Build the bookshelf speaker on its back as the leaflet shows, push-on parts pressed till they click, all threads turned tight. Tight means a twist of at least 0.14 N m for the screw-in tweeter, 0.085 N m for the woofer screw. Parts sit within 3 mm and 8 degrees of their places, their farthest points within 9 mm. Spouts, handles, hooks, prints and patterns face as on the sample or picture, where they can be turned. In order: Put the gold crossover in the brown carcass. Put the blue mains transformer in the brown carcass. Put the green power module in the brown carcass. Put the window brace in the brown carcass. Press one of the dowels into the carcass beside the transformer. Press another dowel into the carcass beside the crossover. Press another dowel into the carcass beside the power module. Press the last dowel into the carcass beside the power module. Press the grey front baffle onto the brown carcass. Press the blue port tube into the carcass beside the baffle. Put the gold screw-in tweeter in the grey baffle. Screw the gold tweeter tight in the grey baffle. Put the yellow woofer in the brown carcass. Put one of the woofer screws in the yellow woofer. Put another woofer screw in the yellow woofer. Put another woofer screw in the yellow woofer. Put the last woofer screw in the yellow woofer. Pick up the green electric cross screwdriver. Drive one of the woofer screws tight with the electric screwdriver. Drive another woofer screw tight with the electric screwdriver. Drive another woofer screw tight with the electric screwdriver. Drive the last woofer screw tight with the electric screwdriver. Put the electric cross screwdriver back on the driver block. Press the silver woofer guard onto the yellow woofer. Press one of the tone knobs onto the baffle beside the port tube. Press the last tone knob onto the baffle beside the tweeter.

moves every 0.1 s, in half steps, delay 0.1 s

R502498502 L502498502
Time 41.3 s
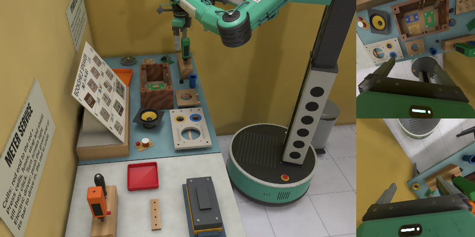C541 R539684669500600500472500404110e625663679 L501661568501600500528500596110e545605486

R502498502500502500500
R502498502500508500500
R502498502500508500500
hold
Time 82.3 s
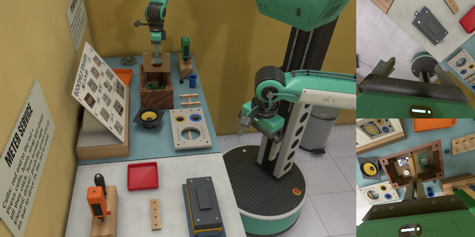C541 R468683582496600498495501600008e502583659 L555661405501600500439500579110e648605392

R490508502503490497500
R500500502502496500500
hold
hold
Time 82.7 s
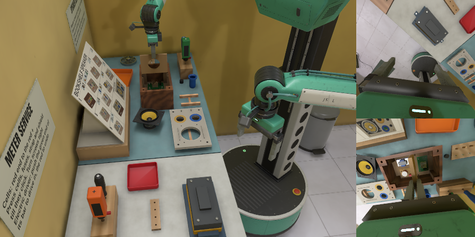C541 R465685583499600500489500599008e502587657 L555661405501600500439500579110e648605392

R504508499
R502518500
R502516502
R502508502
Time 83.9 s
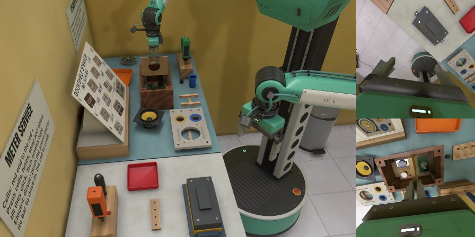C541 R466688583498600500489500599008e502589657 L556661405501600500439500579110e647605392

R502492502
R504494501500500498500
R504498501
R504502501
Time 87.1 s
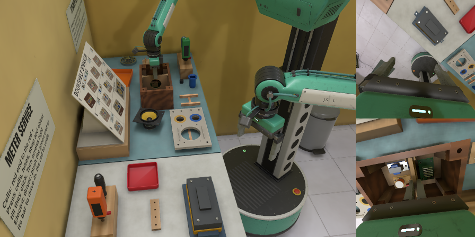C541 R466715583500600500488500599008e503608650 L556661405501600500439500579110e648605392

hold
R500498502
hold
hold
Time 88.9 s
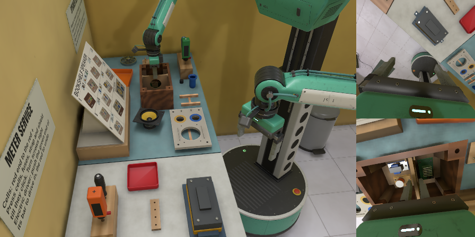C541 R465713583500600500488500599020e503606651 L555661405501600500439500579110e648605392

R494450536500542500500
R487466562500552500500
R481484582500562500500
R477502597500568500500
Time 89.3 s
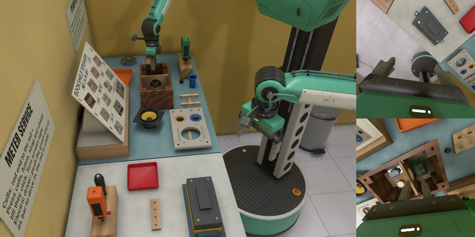C541 R463703590500600500518500598028e503595656 L555661405501600500439500579110e648605392

R474512604500572500500
R474514606500574500500
R476512606500574502500
R476512606500574502500
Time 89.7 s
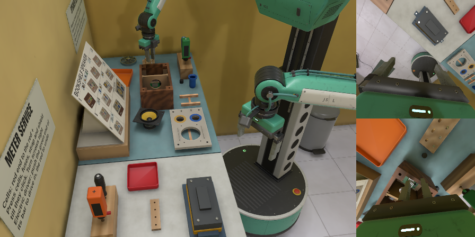C541 R457705613500600500567500575028e505585660 L555661405501600500439500579110e648605392

R476514606500574500500
R476514606500574500500
R476516604502574500500
R476518604502574500500
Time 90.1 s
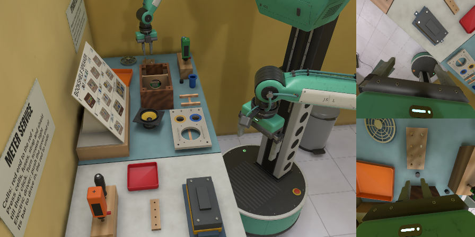C541 R451708636499600499597501526028e505581662 L555661405501600500439500579110e648605392

R477528599500572500500
R479540591500570500500
R485554571502566500500
R490566549502560502500
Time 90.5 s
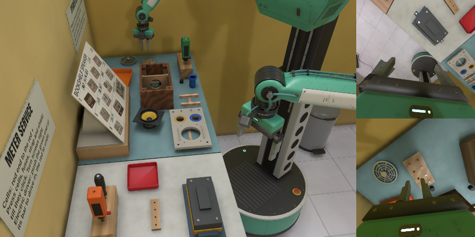C541 R445715658500600499595500470028e507590661 L555661405501600500439500579110e648605392

R497562525500546502500
R499546506500526500500
R502526500502510500500
hold
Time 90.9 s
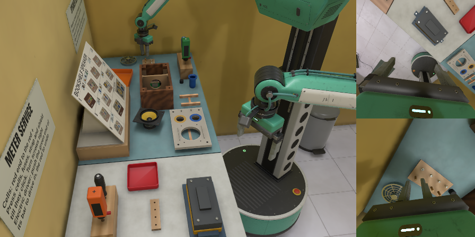C541 R443728666500600499579500439028e509607655 L555661405501600500439500579110e648605392

hold
hold
R502500500
R500508498500500502500
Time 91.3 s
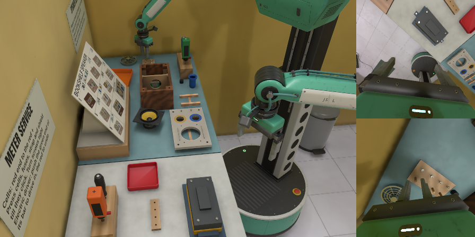C541 R444729666500600500579500438028e509609654 L555661405501600500439500579110e648605392

R500514498
R502506498
R504498499
R504502501
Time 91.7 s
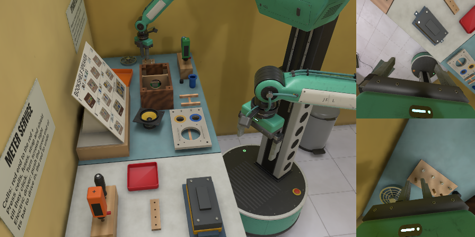C541 R443732665499600500579501438028e509611653 L555661405501600500439500579110e648605392

R504512499500500500472
R502510498
hold
hold
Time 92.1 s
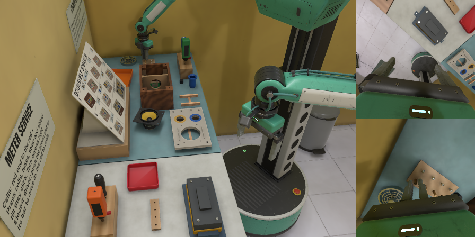C541 R443734665499600500579501438007e509614651 L555661405501600500439500579110e648605392

R504494499
R502478502
R502458502
R503430495e489422535
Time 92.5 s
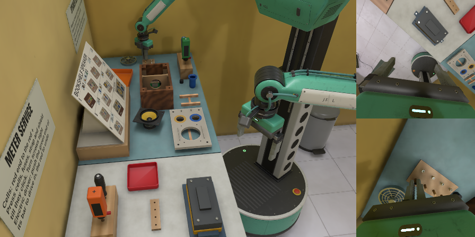C541 R443732665499600501579501438006e509612653 L555661405501600500439500579110e648605392

R505412485
R508412461
R508424435
R509442412
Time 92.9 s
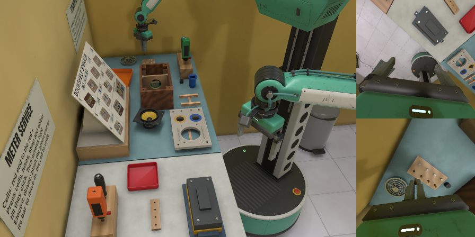C541 R443716661499600501579501438006e507592660 L555661405501600500439500579110e648605392

R509458393
R511470385
R511476385
R511478385
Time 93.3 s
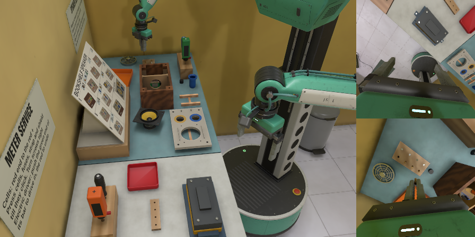C541 R445706639499600501579501438006e505582661 L555661405501600500439500579110e647605392

R511480385
R511480385
R511480383
R513480382
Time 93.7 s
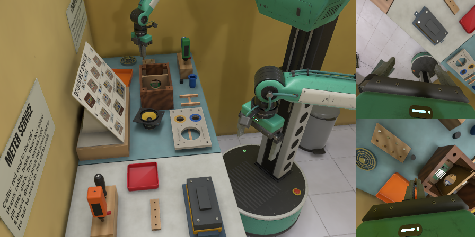C541 R448702613499600500579501438006e504587659 L555661405501600500439500579110e647605392

R513480384
R511480385
R511480385
R511480385
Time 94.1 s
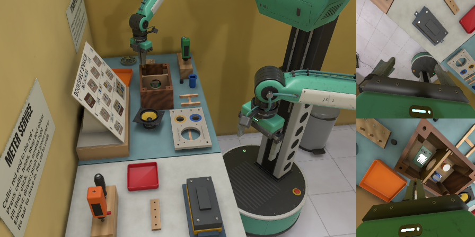C541 R450698588499600500578501438006e501599652 L555661405501600500439500579110e648605392

R512480387
R512486389
R510498397e478552429
R507518421
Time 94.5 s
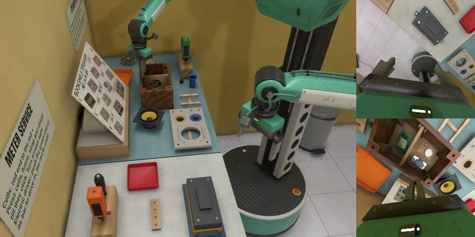C541 R452695562499600500578501438006e497612640 L555661405501600500439500579110e648605392

R507534447
R507540474
R505538493
R502522502
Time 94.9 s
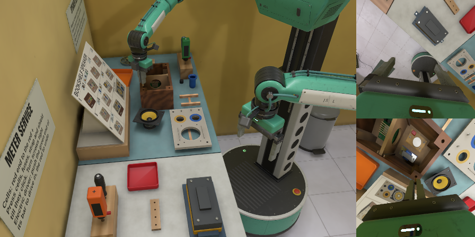C541 R454701549500600500578501438006e495621629 L555661405501600500439500579110e648605392

hold
hold
R502498500
hold
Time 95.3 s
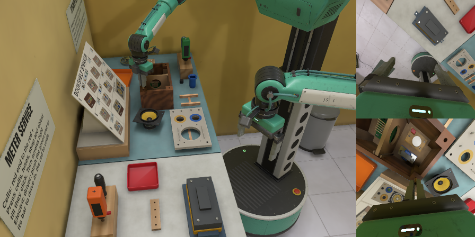C541 R454704549499600500578501438006e496622628 L555661405501600500439500579110e648605392

hold
R500500502
R500502502
R502504502
R502508502
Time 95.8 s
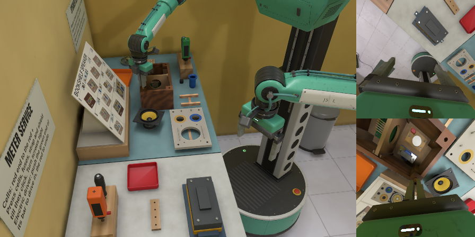C541 R453705549499600500578501438006e496622628 L555661405501600500439500579110e648605392

R502508502
hold
R502500502
hold
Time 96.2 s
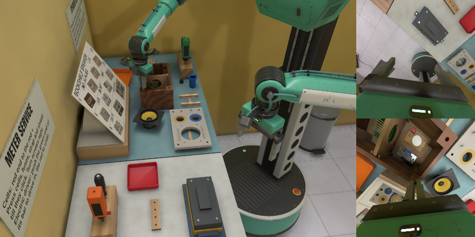C541 R454706549499600500578501438006e496623627 L555661405501600500439500579110e648605392

hold
R502508502
R502516500
R502522502
R503530503
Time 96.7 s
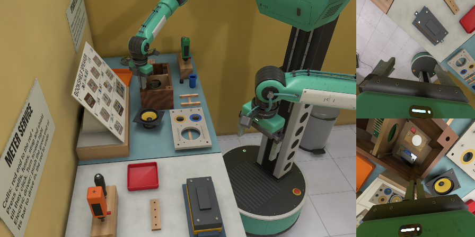C541 R453707549499600500578501438006e496623627 L556661405501600500439500579110e648605392

R503532503500500500500
R503534505
R503534505
hold
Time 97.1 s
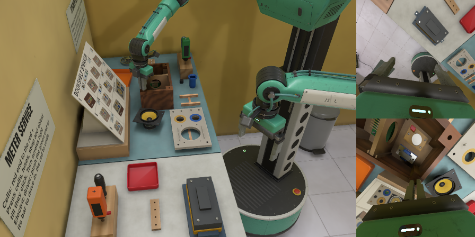C541 R453709549498600500578501438007e497625626 L556661405501600500439500579110e647605393

hold
hold
R503512503500500500500
R502500500500500500510
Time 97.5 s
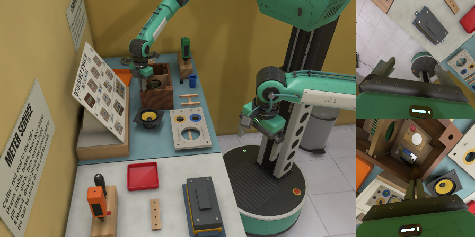C541 R453710549498600500578501438006e497625626 L556661405501600500439500579110e647605393

R502498500
hold
hold
R504494501
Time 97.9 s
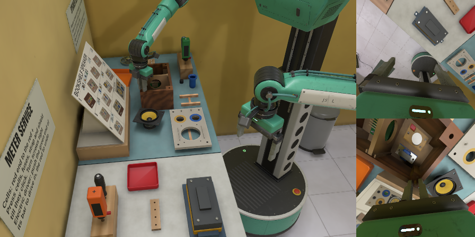C541 R453710549499600500578501438016e497625626 L555661405501600500439500579110e648605392

R502484502
R500474500
R500480500
hold
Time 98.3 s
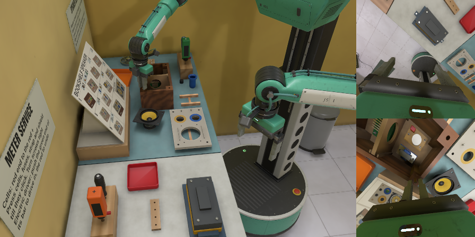C541 R453706549499600500578501438016e496624627 L555661405501600500439500579110e648605392

hold
R502498502500500500483
hold
hold
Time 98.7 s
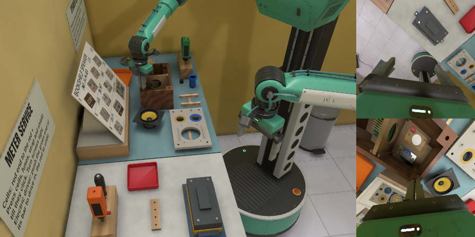C541 R453706549499600500578501438000e496623627 L555661405501600500439500579110e648605392

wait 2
R502502502
R503506503
R503516505
R506528507
R506536507
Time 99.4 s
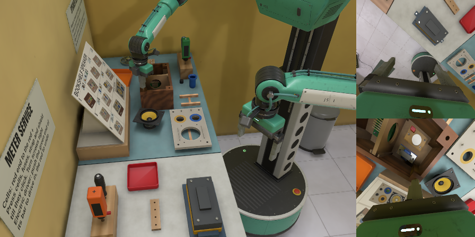C541 R453706549498600499578501438000e496623627 L556661405501600500439500579110e648605392

R506544509
R506544509
R506540509
R505516505
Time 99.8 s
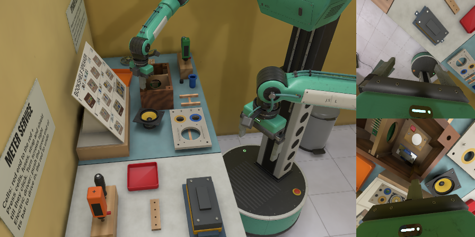C541 R453708549498600499578501438000e497624627 L556661405501600500439500579110e647605393

R503498503
R503492503502500498500
R502490502500500500516
hold
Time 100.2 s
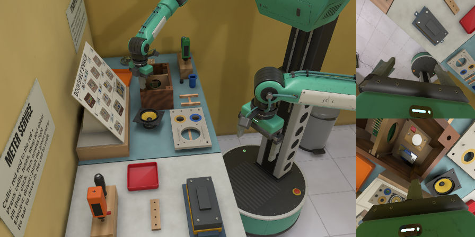C541 R453708549499600500578501438000e496624627 L555661405501600500439500579110e647605392

R504494501500500500500
hold
R500500500
R502508500
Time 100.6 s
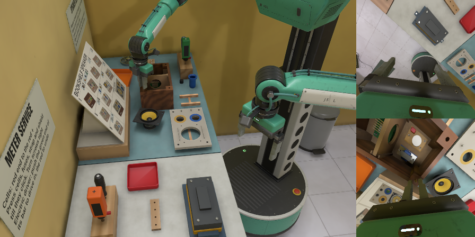C541 R454706549499600500578501438016e496623627 L556661405501600500439500579110e648605392

R502516502
R502512502
R502506502
hold
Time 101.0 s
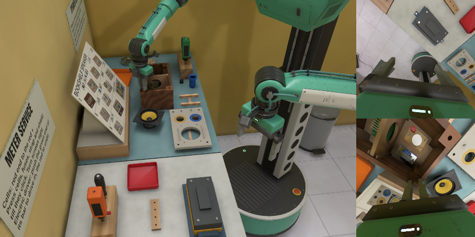C541 R453709549499600500578501438016e497625627 L555661405501600500439500579110e648605392

hold
R502498500500500500484
hold
hold
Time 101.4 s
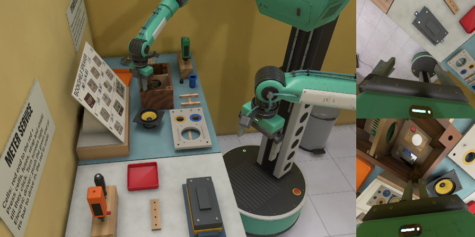C541 R453709549499600500578501438008e497625626 L555661405501600500439500579110e648605392

hold
hold
hold
R502496500
R502494500
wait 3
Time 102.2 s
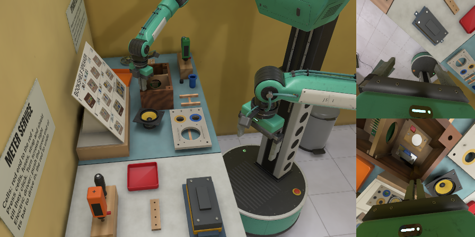C541 R453709549499600500578501438006e497625626 L555661405501600500439500579110e648605392

R502498502
hold
hold
hold
R502498500500500500513
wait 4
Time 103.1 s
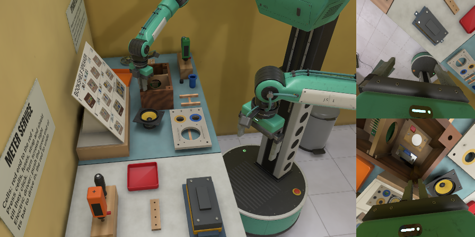C541 R453709549499600500578501438019e497625626 L555661405501600500439500579110e648605392

R502498502
R502490502
R503472503
R500456510500500502508
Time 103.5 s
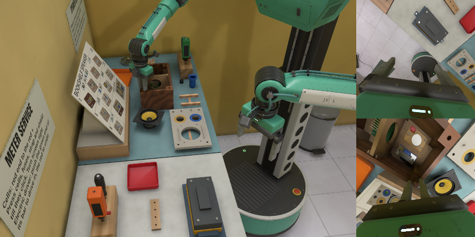C541 R454708549499600500578501438019e497625626 L555661405501600500439500579110e648605392

R499452525
R499460549
R495478581
R494494602500500498500
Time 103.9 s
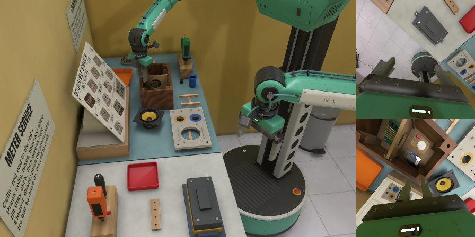C541 R453699557498600500578502438027e496618633 L555661405501600500439500579110e648605392

R494508610
R494514612
R493514614
R493514614
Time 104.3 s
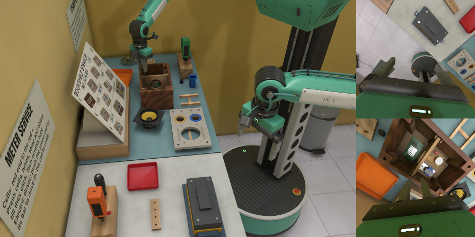C541 R451701581499600500578501438027e500607647 L555661405501600500439500579110e648605392

R495516614
R494516612
R494514612
R495514614
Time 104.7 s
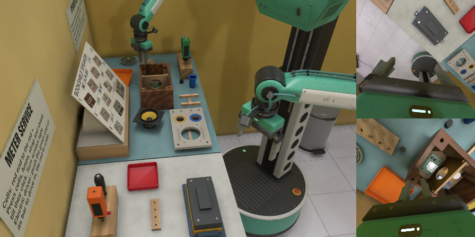C541 R449705603499600500579501438027e504595656 L555661405501600500439500579110e648605392

R495514614
R495514614
R495518614
R494524610
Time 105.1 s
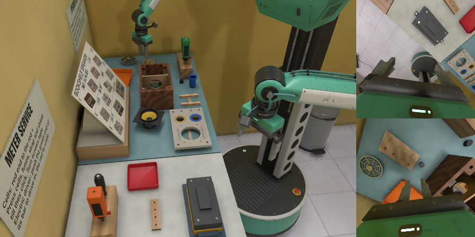C541 R446709632499600500579501438027e505588660 L555661405501600500439500579110e648605392

R496536601
R497550587
R498564564
R500566539e507574476
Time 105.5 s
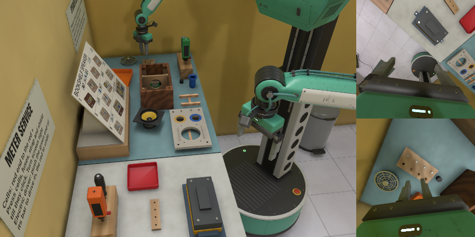C541 R444718653499600500579501438027e507593660 L555661405501600500439500579110e648605392

R502554516
R500534502
R503514497
hold
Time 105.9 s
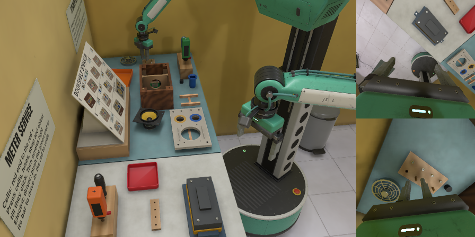C541 R444729657499600500579501438027e509606656 L555661405501600500439500579110e648605392

hold
hold
R502508500
R502516500
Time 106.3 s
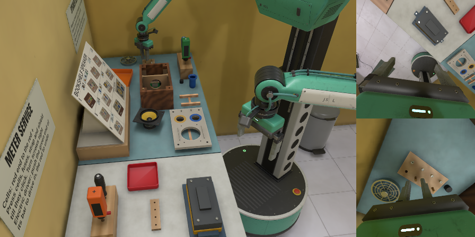C541 R444729657499600500579501438027e509607656 L555661405501600500439500579110e648605392

hold
hold
R502502500
R504512499500500500472
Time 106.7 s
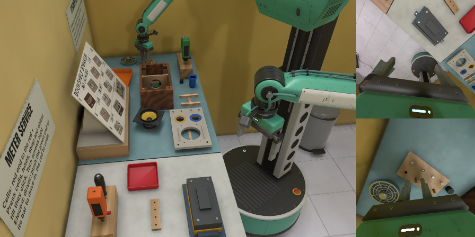C541 R444732657499600500579501438027e509609654 L555661405501600500439500579110e647605392

R504510499
hold
hold
R502496502
R502480502
